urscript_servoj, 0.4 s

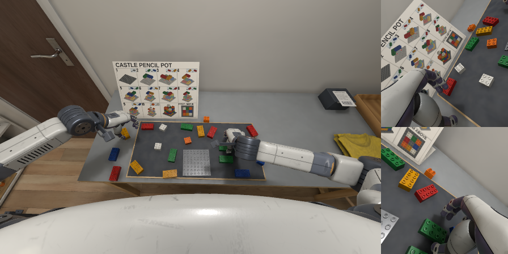R joints 33 52 -76 124 7 -75 83, 417 -183 60, 0 0 -100, 100 -8 0, 54, tips 15 12 124, 24 81 125, 6 81 125, -10 40 66, -21 39 60. L joints 19 68 -39 121 56 -49 11, 451 261 141, -1 0 -100, -82 57 0, 53, tips 15 -13 125, 23 -81 125, 6 -81 125, -10 -40 66, -21 -39 60. Torso joints 759. Base. Head -1 58. Camera 119 -1 696, 53 -1 -85, -2 -100 0
servoj([0.5687, 0.9147, -1.3225, 2.1639, 0.1214, -1.3022, 1.4513]) # right
rq_move(112) # right
set_thumb([0.015, 0.012, 0.124]) # right
set_index([0.024, 0.081, 0.125]) # right
set_middle([0.006, 0.081, 0.125]) # right
set_ring([-0.010, 0.040, 0.066]) # right
set_little([-0.021, 0.039, 0.060]) # right
servoj([0.3242, 1.1875, -0.6851, 2.1080, 0.9762, -0.8522, 0.1922]) # left
rq_move(113) # left
set_thumb([0.015, -0.013, 0.125]) # left
set_index([0.023, -0.081, 0.125]) # left
set_middle([0.006, -0.081, 0.125]) # left
set_ring([-0.010, -0.040, 0.066]) # left
set_little([-0.021, -0.039, 0.060]) # left
set_torso([0.759])
set_base([0.000, 0.000, 0.0000])
set_head([-0.0201, 1.0102])

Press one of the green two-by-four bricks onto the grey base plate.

servoj([0.5623, 0.8916, -1.3563, 2.1116, 0.0845, -1.2758, 1.4718]) # right
rq_move(146) # right
set_thumb([0.015, 0.019, 0.124]) # right
set_index([0.024, 0.074, 0.125]) # right
set_middle([0.006, 0.074, 0.125]) # right
rq_move(114) # left
set_thumb([0.015, -0.012, 0.125]) # left
set_index([0.024, -0.081, 0.125]) # left
set_ring([-0.010, -0.041, 0.066]) # left
